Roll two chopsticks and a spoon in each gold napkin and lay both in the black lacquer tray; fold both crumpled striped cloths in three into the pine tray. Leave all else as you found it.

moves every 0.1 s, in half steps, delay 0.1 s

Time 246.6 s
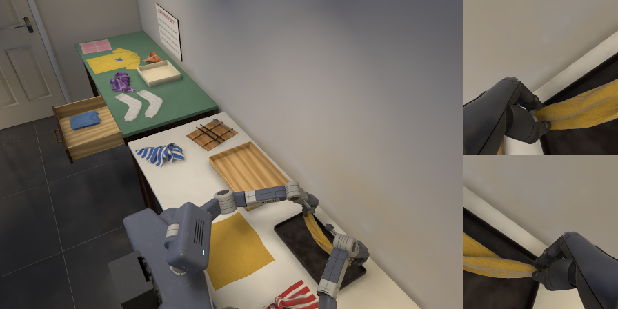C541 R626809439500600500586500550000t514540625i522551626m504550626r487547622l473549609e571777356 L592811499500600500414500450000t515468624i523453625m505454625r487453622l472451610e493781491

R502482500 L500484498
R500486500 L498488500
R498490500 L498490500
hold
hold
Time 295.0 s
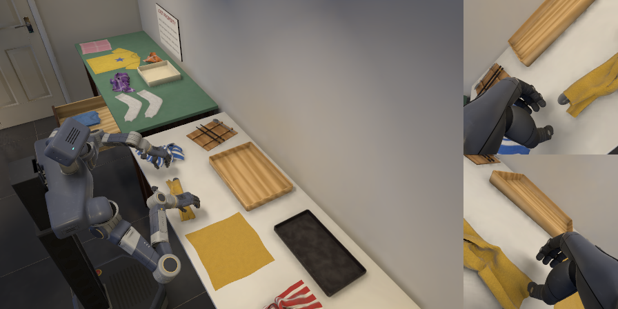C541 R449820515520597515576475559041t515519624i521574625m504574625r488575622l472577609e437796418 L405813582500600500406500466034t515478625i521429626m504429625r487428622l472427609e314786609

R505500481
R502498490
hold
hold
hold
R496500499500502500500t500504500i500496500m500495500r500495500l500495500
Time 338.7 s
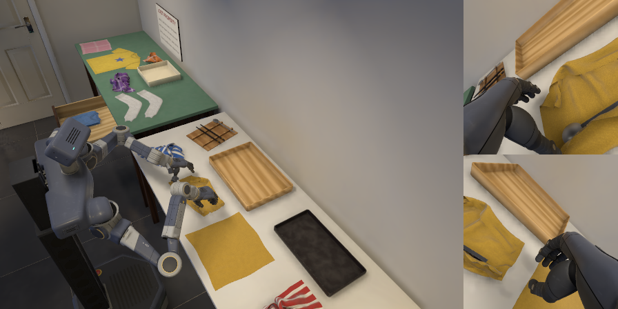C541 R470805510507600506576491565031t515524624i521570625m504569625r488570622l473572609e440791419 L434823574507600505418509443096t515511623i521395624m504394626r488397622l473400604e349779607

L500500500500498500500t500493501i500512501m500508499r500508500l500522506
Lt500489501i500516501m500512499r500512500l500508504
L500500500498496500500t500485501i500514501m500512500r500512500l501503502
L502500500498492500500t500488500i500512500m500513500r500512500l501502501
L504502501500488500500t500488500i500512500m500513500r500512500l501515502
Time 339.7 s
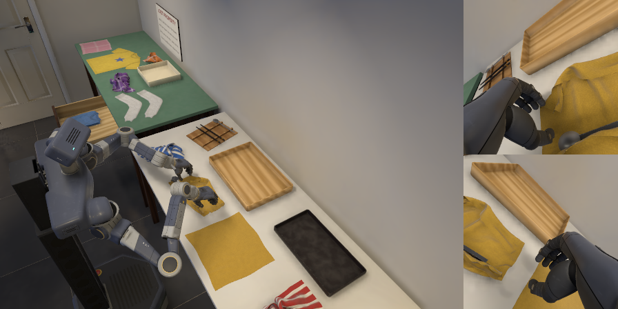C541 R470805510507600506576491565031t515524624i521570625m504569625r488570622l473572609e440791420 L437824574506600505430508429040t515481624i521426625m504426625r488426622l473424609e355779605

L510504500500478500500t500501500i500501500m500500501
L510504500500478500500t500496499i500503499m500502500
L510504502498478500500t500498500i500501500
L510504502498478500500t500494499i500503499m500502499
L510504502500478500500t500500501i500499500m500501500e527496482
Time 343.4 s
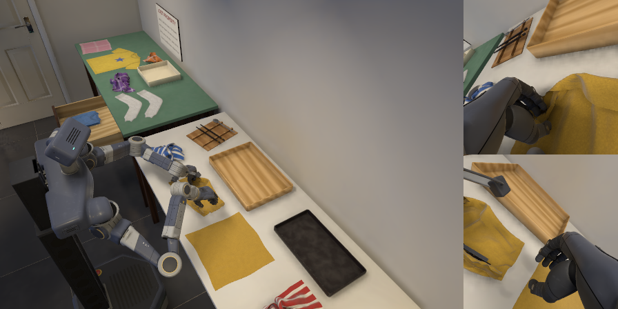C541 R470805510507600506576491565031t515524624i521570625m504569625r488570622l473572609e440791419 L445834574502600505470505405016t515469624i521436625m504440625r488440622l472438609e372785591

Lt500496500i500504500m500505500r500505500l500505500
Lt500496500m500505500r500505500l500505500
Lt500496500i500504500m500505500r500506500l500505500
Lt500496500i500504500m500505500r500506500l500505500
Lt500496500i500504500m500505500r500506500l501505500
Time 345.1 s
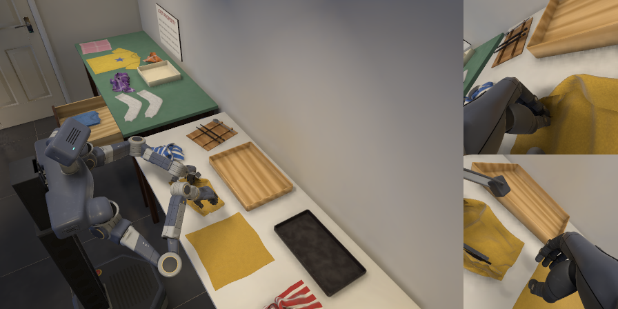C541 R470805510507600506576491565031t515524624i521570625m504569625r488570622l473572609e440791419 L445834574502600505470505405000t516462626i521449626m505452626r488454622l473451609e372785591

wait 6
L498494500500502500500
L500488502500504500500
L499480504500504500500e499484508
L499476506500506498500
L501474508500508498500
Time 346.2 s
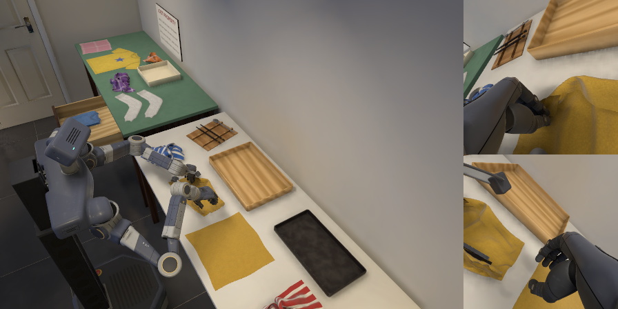C541 R470805510507600506576491565031t515524624i521570625m504569625r488570622l473572609e440791419 L446832575501600505468505406000t516462626i521449626m505452626r488454622l473451609e372784592

L501476508500508500500
L501480508500510500500
L502482513500514500500
L503484517502518500500
L505484519502520498500
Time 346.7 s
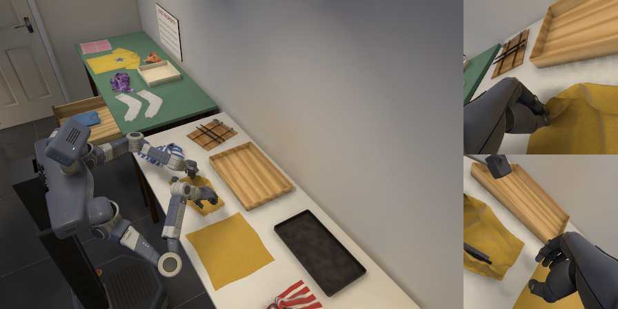C541 R470805510507600506576491565031t515524624i521570625m504569625r488570622l473572609e440791419 L447826577502600505459505409000t516461626i521449626m505452626r488454622l473451609e369780595

L504484523500522498500
L506482525500524498500e474484522
L506484525502524498500
L506486525502524498500
L506486525502524498500
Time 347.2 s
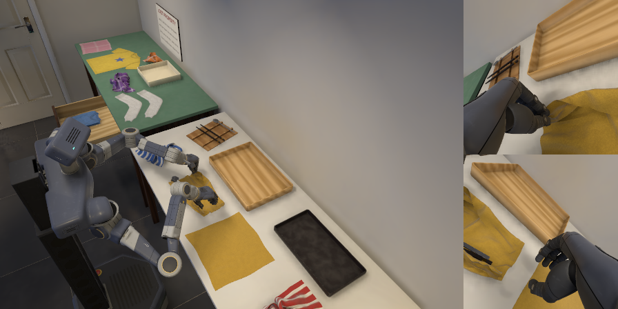C541 R470805510507600506576491565031t515524624i521570625m504569625r488570622l473572609e440790419 L449822583504600506441507420000t516461626i521449626m505452626r488454622l473451609e363777601

L504486523500522498500
L503490519500520498500
L503492517500516498500
L502494513500512498500
L501496506500508500500
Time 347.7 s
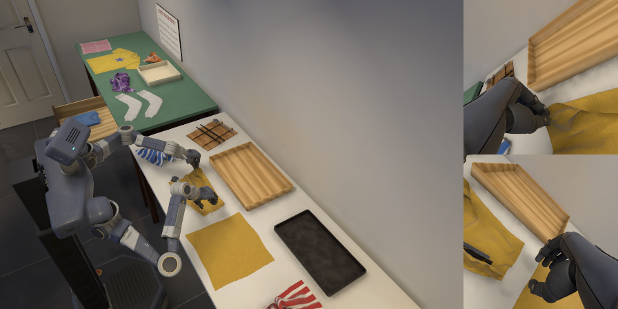C541 R470805510507600506576491565031t515524624i521570625m504569625r488570622l473572609e440791419 L450819589506600506426509433000t516461626i521449626m505452626r488454622l473451609e357776605

hold
L498498502
hold
L498498500
hold
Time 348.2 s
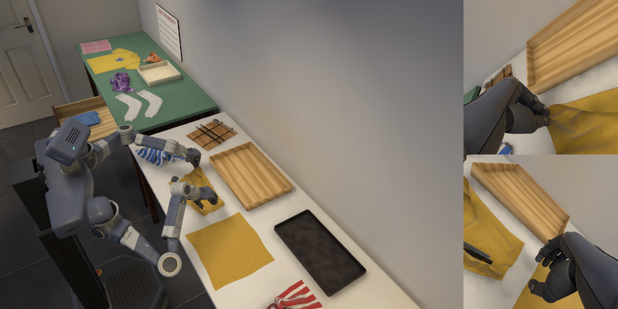C541 R470805510507600506576491565031t515524624i521570625m504569625r488570622l473572609e440790419 L451819590507600505424508436000t515461626i521449626m505452626r488454622l473451609e355776605

Rt500498500i500502500m500503500r500503500l500503500
R500500502 L498496500500502498500
R499504504i500502500 L496494499
R500508510502502498500 L494492501502504498500
R502510514503502496500 L494490499502508498500
R501514516503500494500 L492486499502510498500
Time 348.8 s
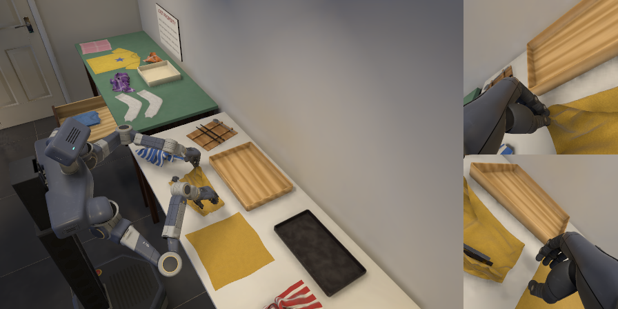C541 R470806512507599507576490564035t515522624i521572625m504572625r488572622l472575609e440791420 L450818591508599506422510438000t515461626i521449626m505452626r488454622l473451609e355776606

R503516519505500495500 L490484500502510498500e486490508
R505518521505502495500 L490482500500512498500e484488509
R504520523505502495500 L490482500501514496500
R506522525505502495500 L489480502503514496500
R506520525505502493500 L490480500503512496500
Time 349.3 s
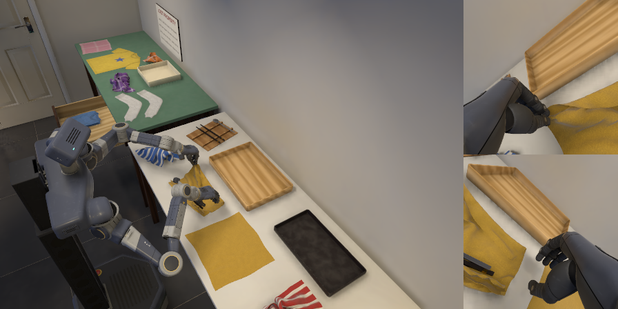C541 R472812518512599510576484563036t515522624i521572625m504572625r488572622l472575609e439795423 L448814591511599507416513447000t515461626i521449626m505452626r488454622l473451609e350774608

R504522525505502493500 L490480500503512496500
R506520523505502495500 L490480498501514496500
R506520521505500495500 L490482500500512498500
R505518521503500494500e498506510 L492484501500512498500
R503514517503502494500 L492486501500510498500
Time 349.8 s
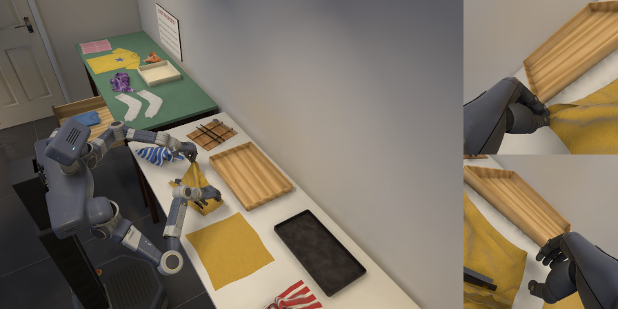C541 R474818525518597514576477561036t515522624i521572625m504572625r488572622l472575609e438800427 L446809591514599507411516457000t515461626i521449626m505452626r488454622l473451609e345773610

R502510514 L494488499503508496500
R500508510502500498500 L494492499
R501504506502500498500 L496494499500504500500
R500502502
hold
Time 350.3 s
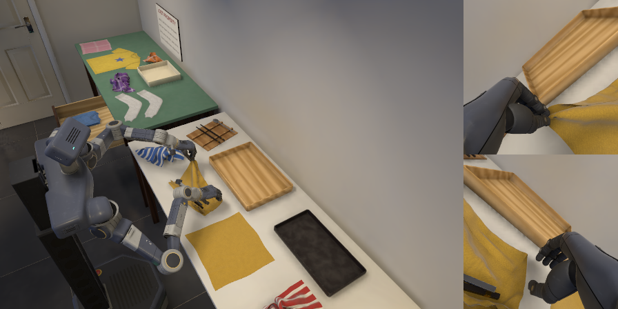C541 R475820528520597516576474560036t515522624i521572625m504572625r488572622l472575609e438801429 L445806591516599506409517463000t515461626i521449626m505452626r488454622l473451609e342773611

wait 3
R498500502t500503500i500497500m500497500r500497500l500497500 L498500498
R499502504498500502500t500504500i500498500m500499500 L500502498500502500500
R502506511497500504500t500502500i500497500m500498500 L500508498500504500500
R503508517495500505500t500504499l500499500 L500512498500506500500
R503510521495500507500t501511498i500494499m500497500 L502514500500508502500
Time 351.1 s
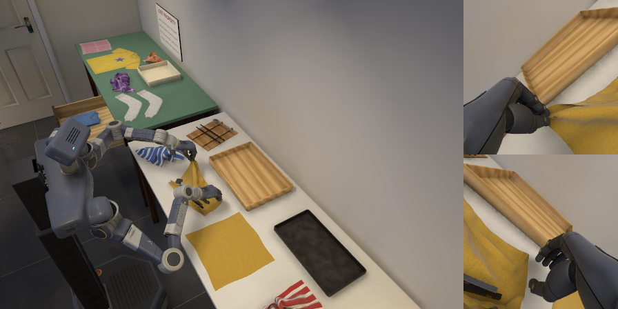C541 R475821529519597515576476560031t515525624i521570625m504570625r488570622l472572609e438801430 L446807591516599506408517464000t515461626i521449626m505452626r488454622l473451609e342773611

R502512523495500507500t500502500i500499500m501500500 L502516498500510502500
R504512525492500509500t500506499i500496499m500498500 L503516496500510502500
R504512527492500509500t499493501i500503500m500500501 L502516498500508500500
R504512527494500509500 L504516499500508500500e500502500
R502512525495500507500i500503501m500501500 L504518499500510502500
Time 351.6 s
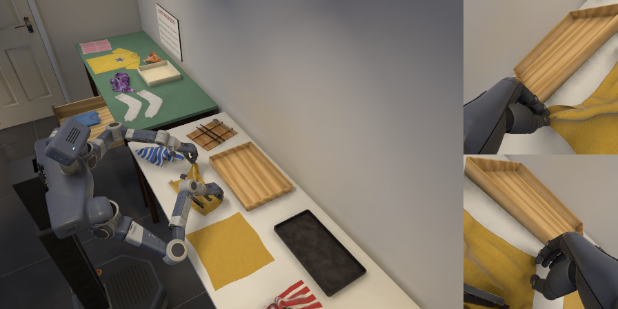C541 R477825536511599509578486561021t515531623i521566624m504568625r488570622l472572609e442798439 L447812591515599505405516472000t515461626i521449626m505452626r488454622l473451609e341776610

R503512521495500507500 L503514496500508502500
R503510517495500505500 L501512496498506500500
R502506513497500504500 L500508498498504500500
R501502508498500502500 L500504500500504502500
L500500498
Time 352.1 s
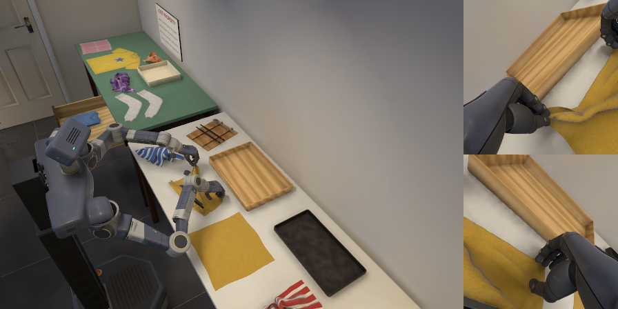C541 R477828541505600504578494562030t515525624i521569625m504569625r488570622l472572609e444796446 L448816590514599503404514478000t515461626i521449626m505451626r488454622l473451609e341777610

R498500500
hold
hold
hold
L498500498
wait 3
R498502498
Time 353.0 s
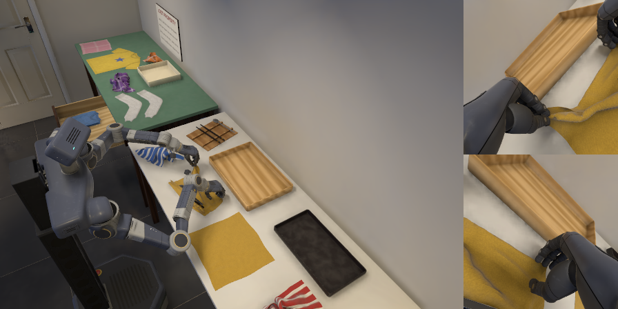C541 R477828542504600503578494562030t515525624i521569625m504569625r488570622l472572609e444795447 L448817590513599503403514479000t515461626i521449626m505451626r488454622l473451609e341777610

R500506498500500502500
R502512498
R502516500500500502500e502498502
R502520500498500502500
R504518499
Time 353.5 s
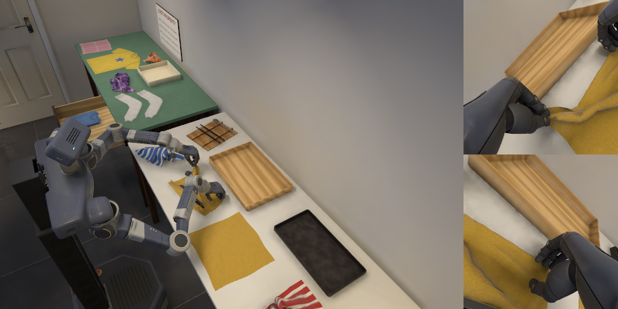C541 R478831542503600503579496562030t515525624i521569625m504569625r488570622l472572609e444796447 L448817590513599503403514479000t515461626i521449626m505451626r488454622l473451609e341777610

R502514498
R500508498500500502500
R500504498
R498500500500500500500
hold
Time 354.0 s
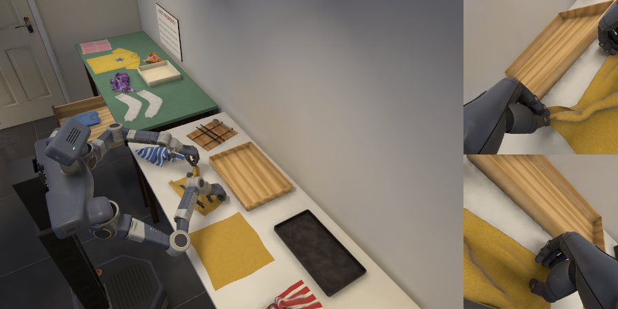C541 R479834542502600502579498562029t515525624i521568625m504569625r488570622l472572609e443797447 L448816590514599503403514479000t515461626i521449626m505451626r488454622l473451609e341777610

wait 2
Rt500503500i500496500m500496500r500495500l500496500
Rt500504500i500495500m500495500l500495500
Ri500495500m500495500r500494500l500495500
Rt500503500i500495500m500495500r500495500l500495500
Rt500503500i500495500m500495500r500495500l500494500
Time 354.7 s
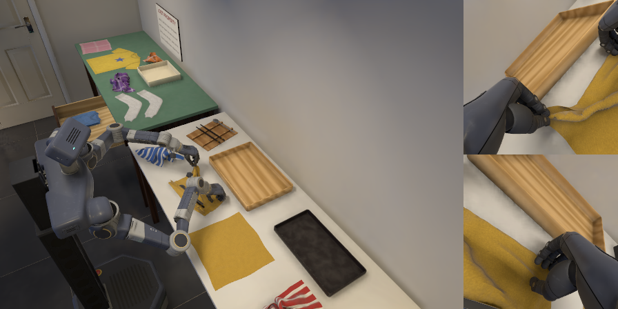C541 R478834542502600502578497562022t515528624i521564625m504564625r488564622l472567609e443797448 L448817590513599503403514479000t515461626i521449626m505451626r488454622l473451609e341777610

Rt500503500i500494500m500495500r500494500l500494500
Rt500503500i500494500m500495500r500494500l500494500
Rt500504500i500494500m500495500r500494500l500494500
Ri500494500m500495500r500494500l501494500
Rt500504500i500494499m500495500r500494500l501494500
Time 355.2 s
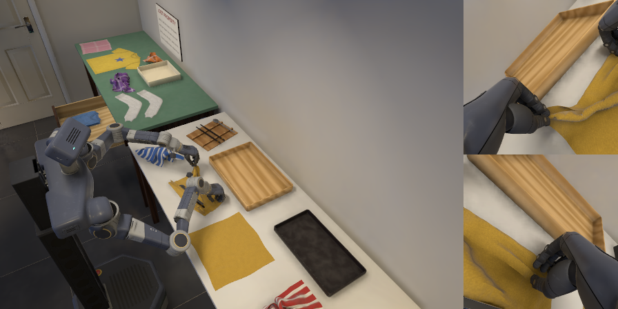C541 R479834542502600502578497562009t515532624i521556626m504557625r488556622l472558609e443797448 L448816590513599503403514479000t515461626i521449626m505451626r488454622l473451609e341777610

Rt500504501i500493499m500495500r500494500l500494500
Rt500504501m500495500r500495499l500495500
Rt500505500m500494500
Rt500507500
Rt500508499
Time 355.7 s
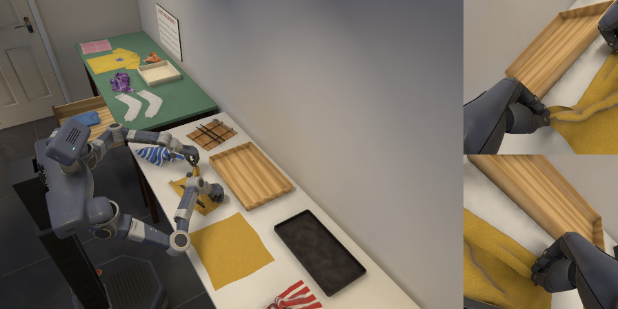C541 R478834542502600502578497562000t515537625i521548625m504549626r488547621l472550610e443797448 L448816590514599503403514479000t515461626i521449626m505451626r488454622l473451609e341777610

Rt500508499
Rt500506498i500499500
Rt501509497i499497499m501497498
Rt501513495i499493497m501496497
hold
hold
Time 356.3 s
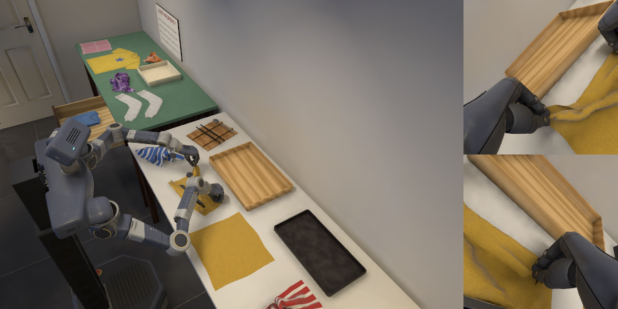C541 R479834542502600502578497562000t515542625i521550626m504547625r488547621l472549610e443797448 L448817590513599503403514479000t515461626i521449626m505451626r488454622l473451609e341777610

Rm500497499
hold
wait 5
R498496498500500498500
R499490496
R499484496503500496500
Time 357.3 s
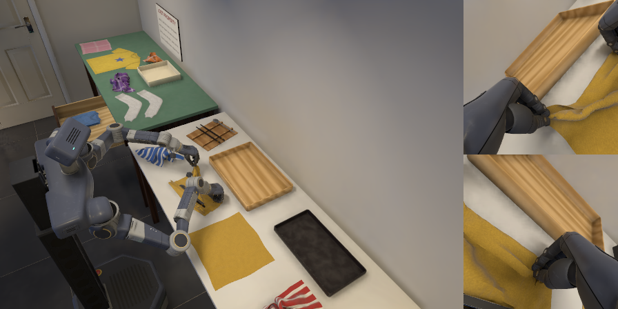C541 R478834542503600502578497562000t514543624i521551626m504546625r488547621l472549610e443797447 L448817590513599503403514479000t515461626i521449626m505451626r488454622l473451609e341777610

R496478497505500497500
R496480497505500497500
R496486497503500496500
R498492498
Rt500502500i499498500m500504500r500504500l500504500
